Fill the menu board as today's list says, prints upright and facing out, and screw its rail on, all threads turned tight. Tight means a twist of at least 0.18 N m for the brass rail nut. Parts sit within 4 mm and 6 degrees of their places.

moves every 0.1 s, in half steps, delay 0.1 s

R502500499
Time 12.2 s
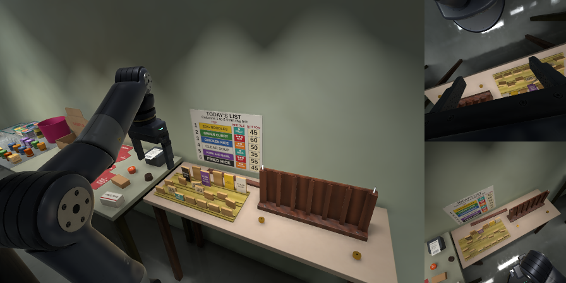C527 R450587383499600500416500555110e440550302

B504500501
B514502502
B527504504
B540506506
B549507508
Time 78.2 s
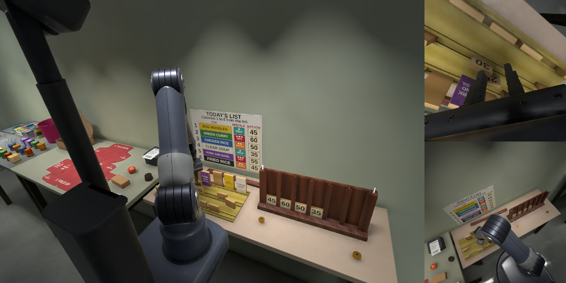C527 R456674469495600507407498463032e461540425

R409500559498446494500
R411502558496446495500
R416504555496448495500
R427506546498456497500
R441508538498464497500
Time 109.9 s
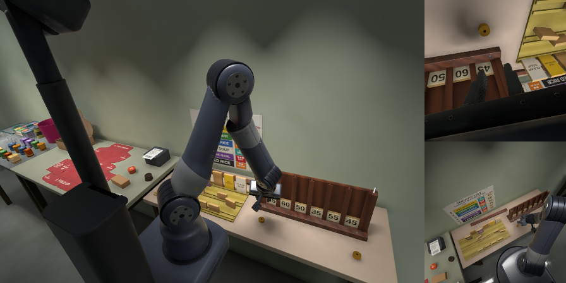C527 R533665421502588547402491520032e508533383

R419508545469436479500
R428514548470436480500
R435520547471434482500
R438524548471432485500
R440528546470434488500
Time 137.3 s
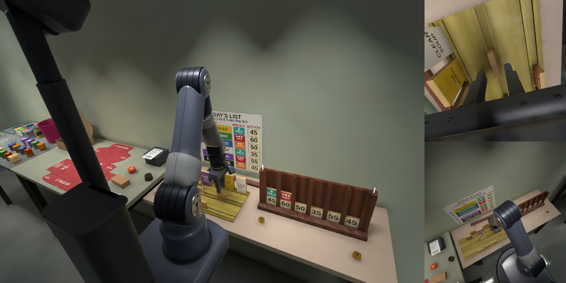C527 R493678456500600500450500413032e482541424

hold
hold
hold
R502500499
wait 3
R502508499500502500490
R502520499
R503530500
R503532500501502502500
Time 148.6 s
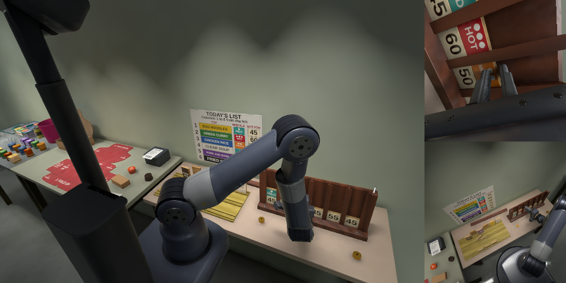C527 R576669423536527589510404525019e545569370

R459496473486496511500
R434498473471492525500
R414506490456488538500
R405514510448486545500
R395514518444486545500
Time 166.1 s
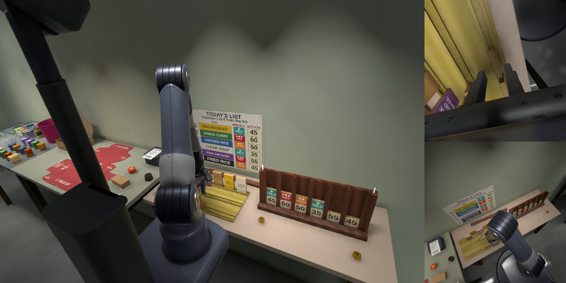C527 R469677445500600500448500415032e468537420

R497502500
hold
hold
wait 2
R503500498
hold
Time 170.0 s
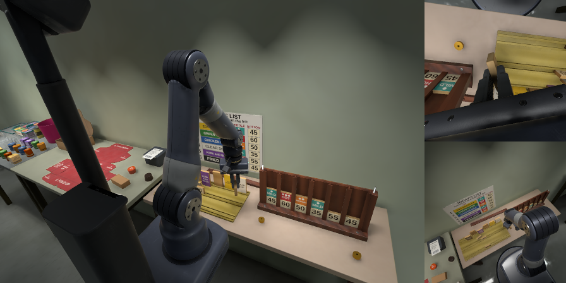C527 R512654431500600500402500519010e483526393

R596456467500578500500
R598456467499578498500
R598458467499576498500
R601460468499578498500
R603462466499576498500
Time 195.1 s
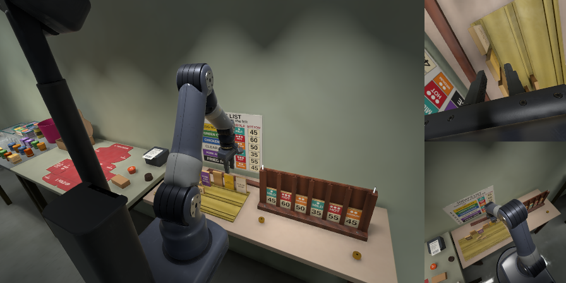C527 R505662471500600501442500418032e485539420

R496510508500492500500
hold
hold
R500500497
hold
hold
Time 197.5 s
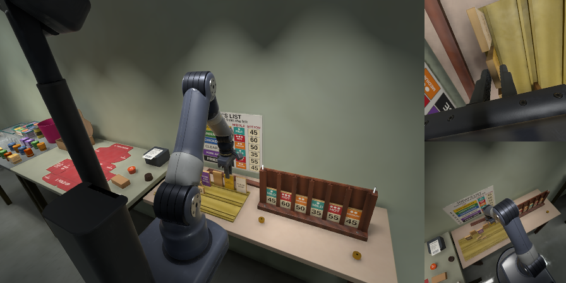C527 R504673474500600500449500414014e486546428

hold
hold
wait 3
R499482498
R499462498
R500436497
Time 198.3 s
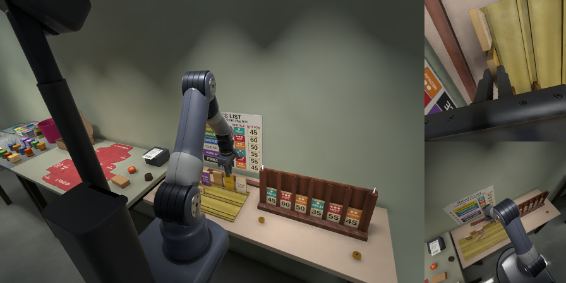C527 R504671474500600499449500414010e486545427

R500414497
R502398496
R503396490
R517404469
R531418446
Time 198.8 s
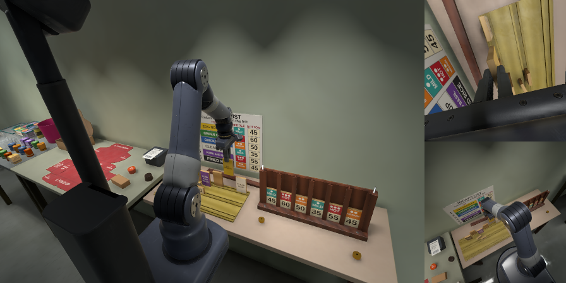C527 R505646473500600500449500414010e481534414

R542438427
R549448417
R550454414
R553454411
R554456416
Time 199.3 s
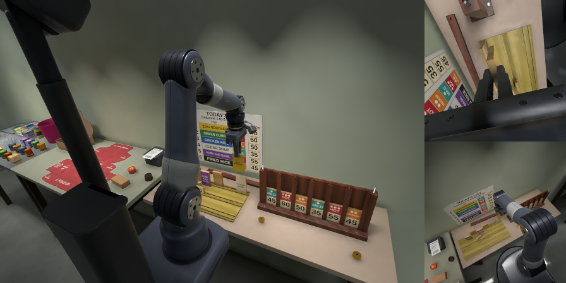C527 R517631452500600500449500414010e479526394

R559454417
R563456421
R569458429
R582468449499498498500
R589480477
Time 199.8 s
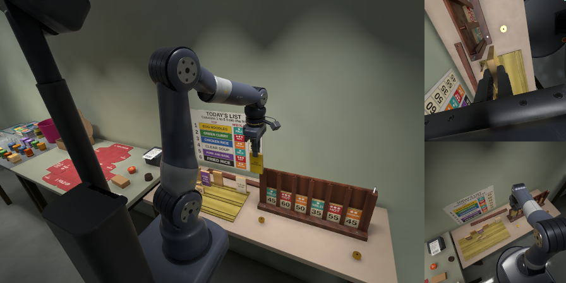C527 R534619432500600501449500414010e477523381

R577498514
R552512541
R527516542
R514512527
R505504514500498500500
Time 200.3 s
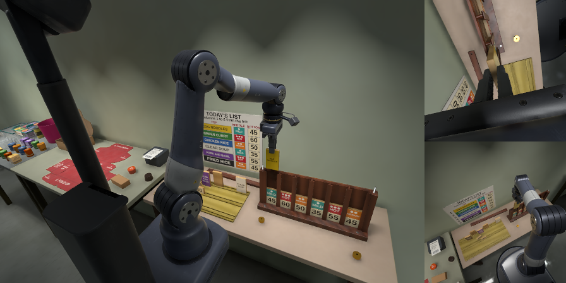C527 R549620437500600500450500413010e488526388

hold
hold
hold
R499512498
R499524498
R499530498
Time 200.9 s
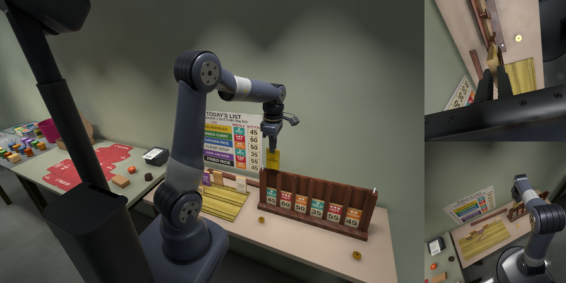C527 R549622439500600500451500413010e490527390

R500532500
R500544500
R499554498
R499558498
R502558499
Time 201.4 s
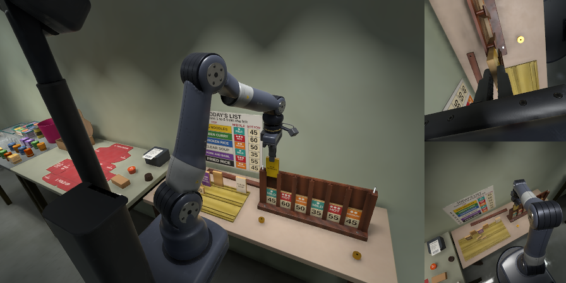C527 R549633439500600500451499413010e493529393

R502550499
R499536498502500499512
R499518498
hold
hold
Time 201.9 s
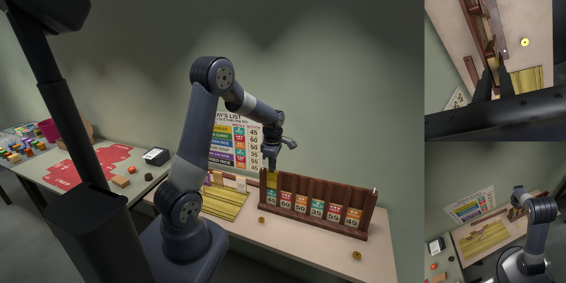C527 R549644439500600500450500413019e498532397

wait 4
R498500501
hold
hold
hold
R499484498
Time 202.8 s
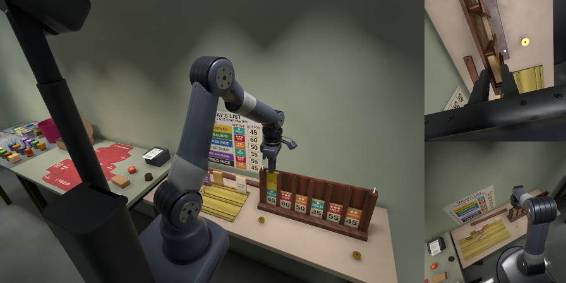C527 R549644439500600500450500413022e498532397

R496468501500500500510
R474458512
R452458527
R430470541
R418486551
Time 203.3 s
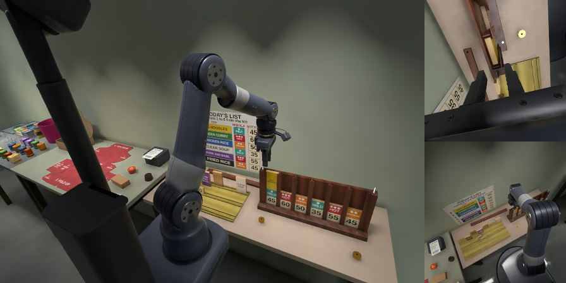C527 R542636443501600500450500413032e492529395

R415500553
R414510556
R419520555
R421530555
R427538556
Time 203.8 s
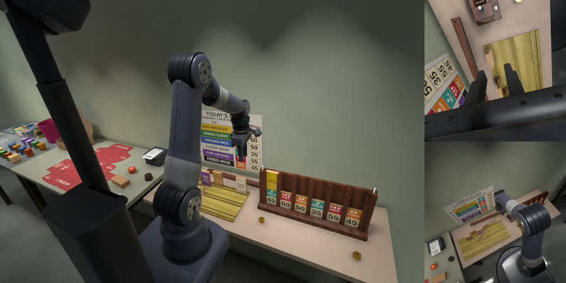C527 R519638458501600500450500413032e484528399

R430546556501500502500
R431552555
R436556552
R438558550
R441558548
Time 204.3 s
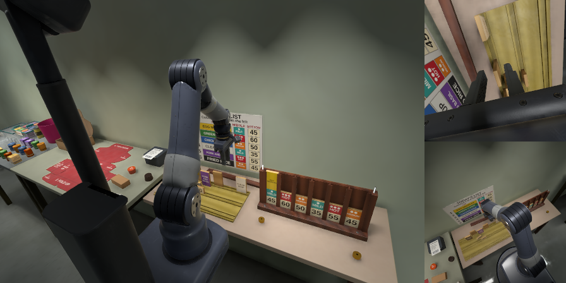C527 R500652473500600499450500413032e480534413

R452550539
R465542530
R479530519
R486524508
R494512502
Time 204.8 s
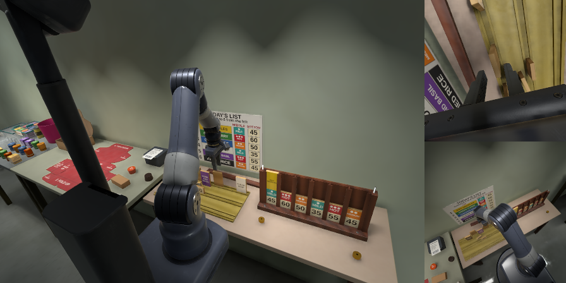C527 R490664482500600499450500413032e477542426

R500502500
hold
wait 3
R502498496
hold
hold
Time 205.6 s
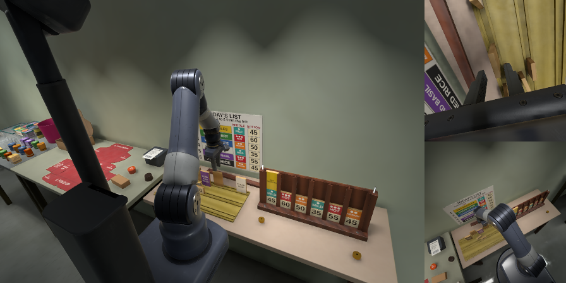C527 R490665482500600500450500413032e477543427

hold
R502508499500500500490
R500516500500502500500
R500526500
R499530498
R500528497
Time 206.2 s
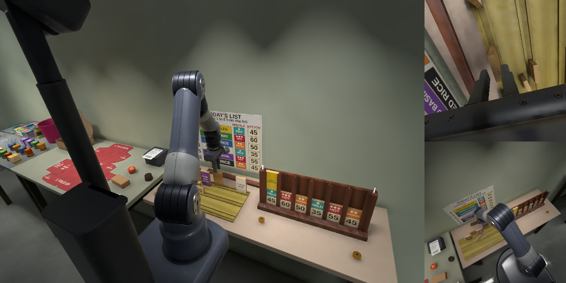C527 R490669482500600499450500414022e478545429

R500520497
R502510499
hold
R500498497501502502500
R500498497501502502478
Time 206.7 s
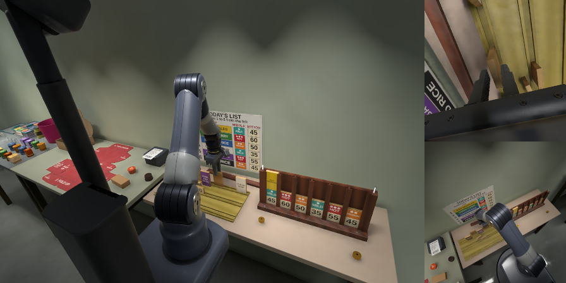C527 R490673482500600500449500414022e478547432

hold
hold
hold
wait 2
R499482498
R500464497
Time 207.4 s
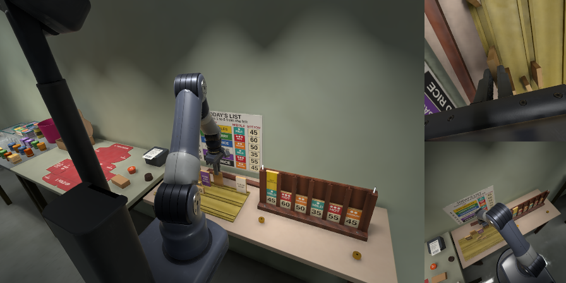C527 R490673482500600500449500414010e479547432

R507438492500508500500
R516420485500520500500
R532412473500542500500
R547418459500562500500
R553420451500572500500
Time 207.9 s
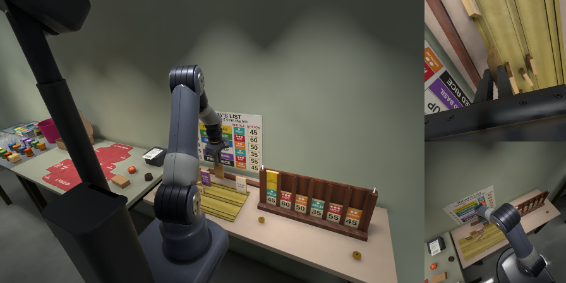C527 R493657479500600500435500424010e478538421

R555422450500576500500
R557422449499578498500
R556424452499576498500
R558424451500576500500
R556428452500574500500
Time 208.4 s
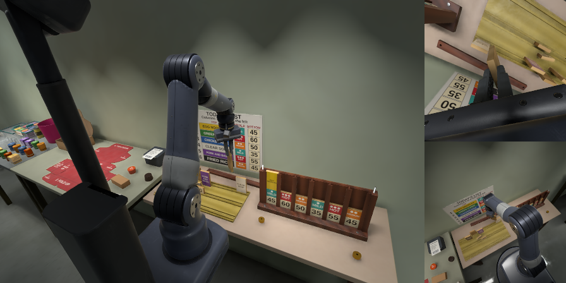C527 R508635467500600500401500484010e479529403

R556434452500576500500
R557438453500578500500
R559448455500576500500
R559454455500576500500
R560462457500576500500
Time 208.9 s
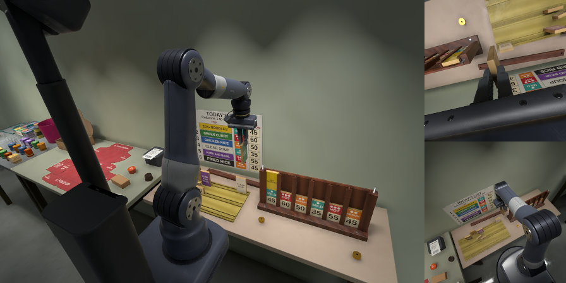C527 R524618454500600500415500553010e479525391

R558470458499576498500
R561478458499576498500
R564486458500576500500
R564498461500574500500
R565506460502576499500
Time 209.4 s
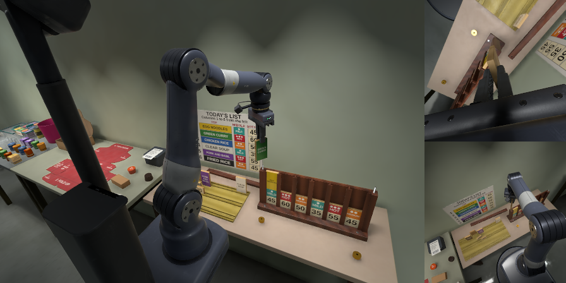C527 R540611443499600500471500596010e483525387

R565516463500574497500
R564526466499574498500
R558532471500566500500
R547532476500550500500
R534526482502528499500
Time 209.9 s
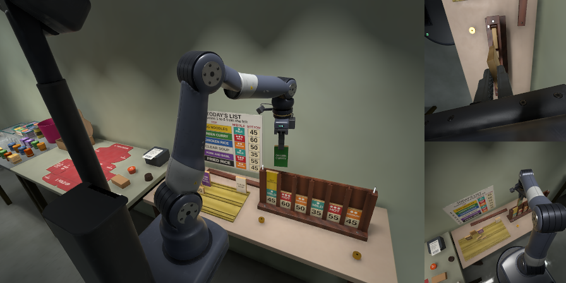C527 R558616434499600500538500592010e492528389

R521518489
R508508494
R503502498499500498500
hold
hold
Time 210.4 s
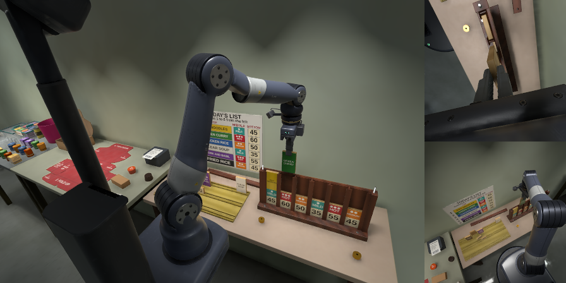C527 R563620431500600500550500587010e496529389

hold
hold
R497498500
hold
R497500500
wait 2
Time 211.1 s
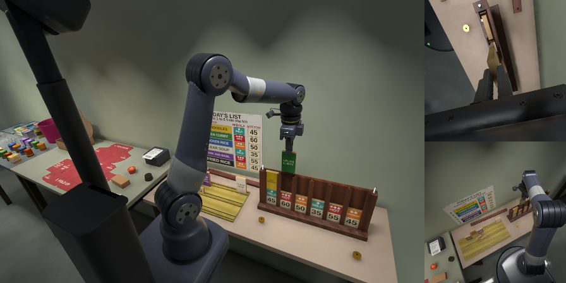C527 R563620431500600500550500587010e496529389

R500498500
R500504500
R497516500
R497526500
R500532500
R500538500
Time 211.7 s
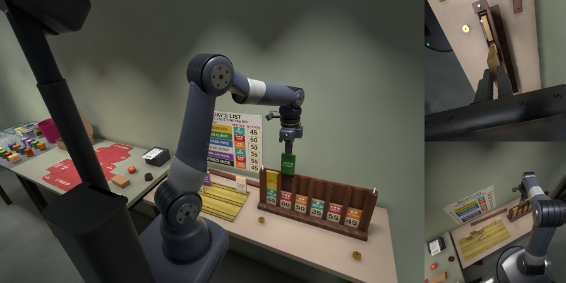C527 R563624431500600500550500587010e497530390

R499548498
R499556498
R499560498
R500552500
R500542500
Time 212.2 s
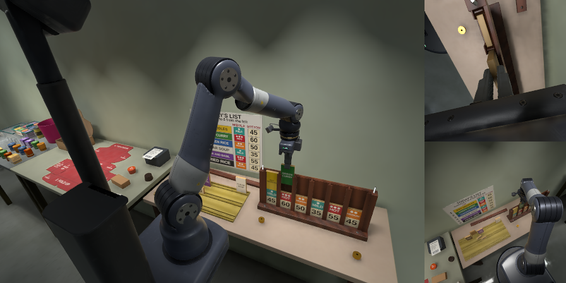C527 R563638431500600500550500587010e502533393

R499528498501500502512
R499510498
R499500498500500500500
hold
hold
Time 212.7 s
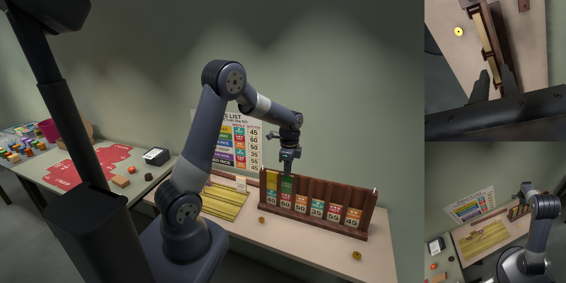C527 R563644431500600500550500587022e505535395

hold
R499484498
R494468502500496500510
R474454512500480500500
R452450527500462500500
R429460539500446500500
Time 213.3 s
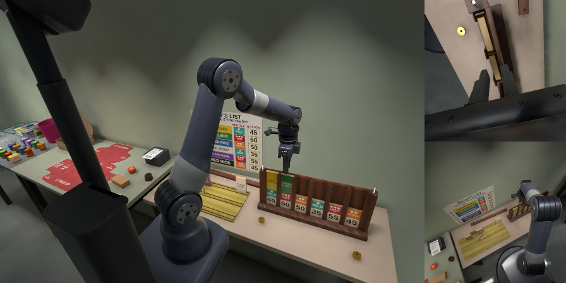C527 R559637433500600500540500591022e499531393

R415476547500434500500
R409486552500426500500
R411494551498426501500
R412500553498426501500
R415504553501426502500
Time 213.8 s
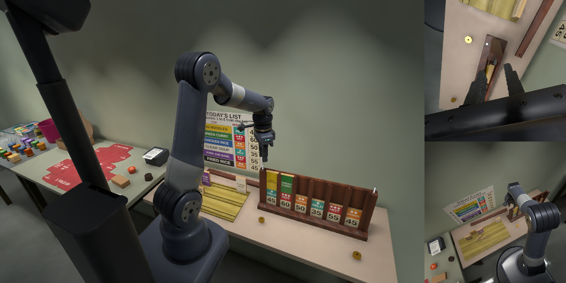C527 R539632445500600500484500599032e488528394

R416508555501426502500
R417514553500428500500
R417520553500426500500
R420524554500428503500
R421528555500426503500
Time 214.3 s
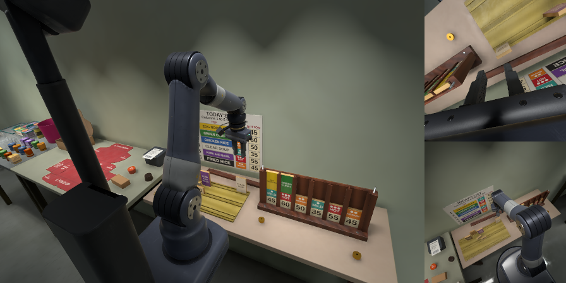C527 R516635460501600500424501565032e481528399

R421532555500426500500
R423534554500428500500
R421538555501426502500
R421540555501426502500
R423538554501426502500
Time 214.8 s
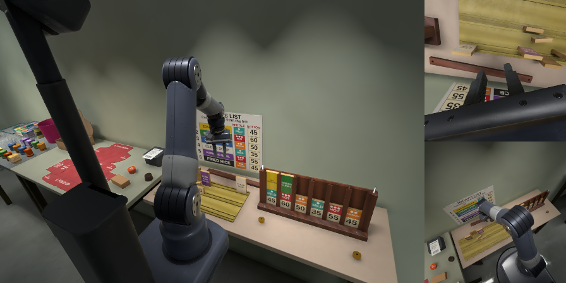C527 R494644476500600499400500501032e476532412

R423538554500426500500
R425540553500428500500
R426542552501430502500
R431542551501432502500
R442538542500444500500
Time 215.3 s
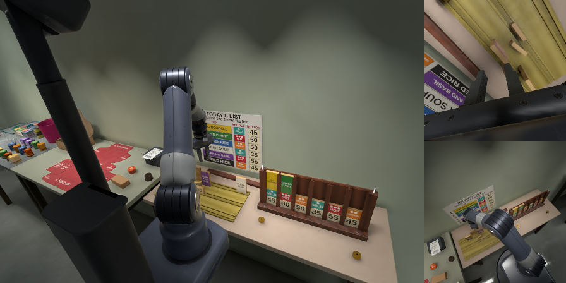C527 R473656490500600499422500437032e468541427

R455534530500456500500
R472526519501472502500
R486520511503486500500
R494512502501492502500
hold
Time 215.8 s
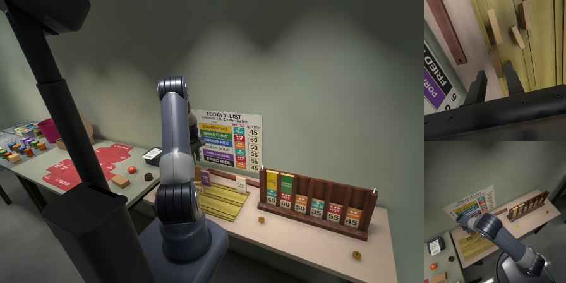C527 R462665499500600500449500414032e463549435

hold
hold
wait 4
R502496496
hold
hold
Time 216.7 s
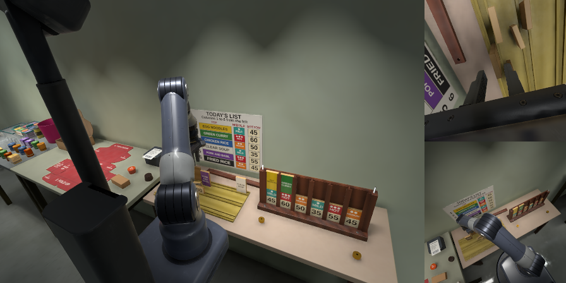C527 R462665498500600500450500413032e463549435

hold
R499508498502502499490
R499518498
R499526498500502500500
R499528498
R499524498500502500500
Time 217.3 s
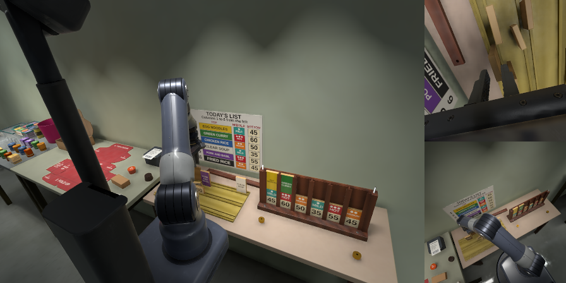C527 R462669498500600500449500414022e463551437

R500520497
R500510497
R502502499
hold
R502498499500500500478
R500498497
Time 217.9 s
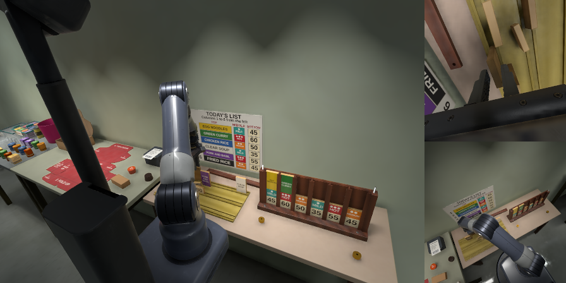C527 R461673499500600500448500414022e463553439

hold
hold
hold
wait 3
R502482499
R502462499
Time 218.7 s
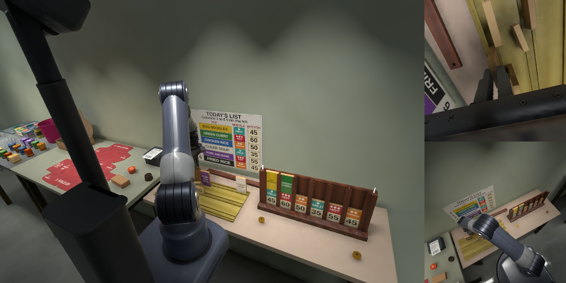C527 R461673498500600500448500414010e463553439

R502436496
R502416496
R505400494500504500500
R509396488500508500500
R519394478500516500500
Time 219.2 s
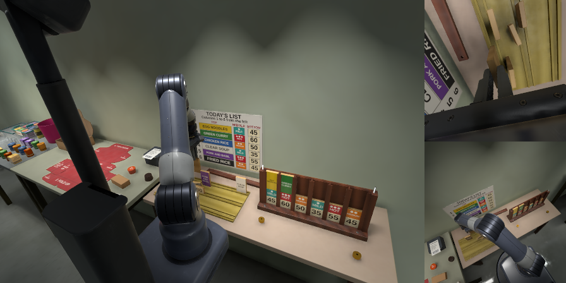C527 R462655498500600500448500415010e463545431

R530400467500526500500
R545414450500538500500
R556430439500550500500
R563448431500556500500
R568460425500562500500
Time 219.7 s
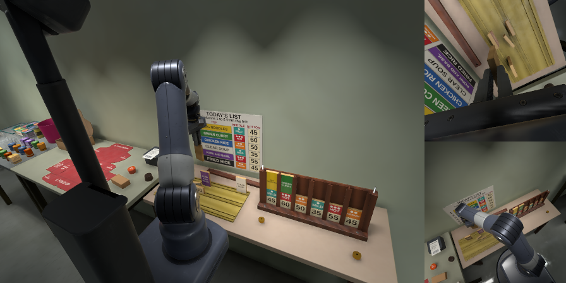C527 R471631488500600500425500434010e467532413

R571472422500564500500
R575478420500566500500
R575480420500566500500
R576480419500568500500
R575480420500568500500
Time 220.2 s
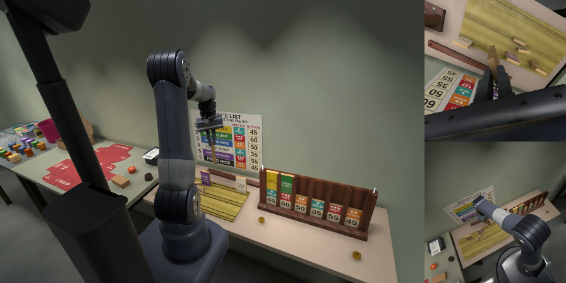C527 R490623468500600501401500488010e471525394

R574480423499566498500
R577480423497568500500
R580482426498568501500
R584486428500570500500
R584488433499570498500
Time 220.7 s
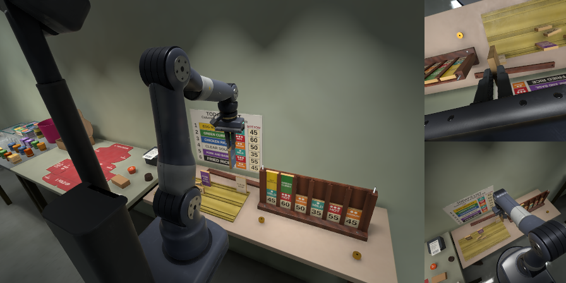C527 R511618447499600500413499550010e472522382

R591490438499572498500
R595492442499572498500
R599496449499574498500
R601500455500574500500
R603504464500572500500
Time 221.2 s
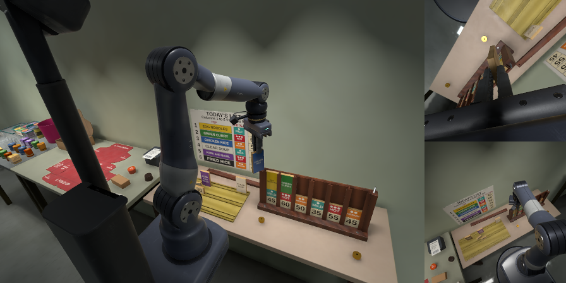C527 R536615431500600500465500594010e477522380

R605508470500572497500
R607512478500570497500
R606514487499568498500
R594514494499558498500
R577514499500546497500
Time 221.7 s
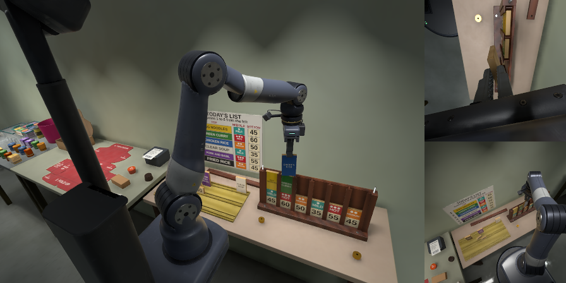C527 R564618423499600500530500595010e495528386

R551510501502524499500
R530506500
R513502500
hold
hold
